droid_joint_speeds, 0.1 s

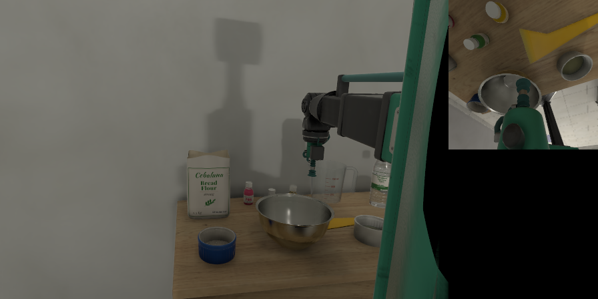R joints -35 92 118 89 0 -92 7, 610 397 149, 0 0 -100, 48 -88 0, 40. Torso joints 536. Camera -136 211 373, 82 53 -20, 54 -84 1

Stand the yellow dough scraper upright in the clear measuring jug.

[0.20, -0.27, 0.016, 0.018, -0.02, 0.31, -0.57, 0.00, 0.000]
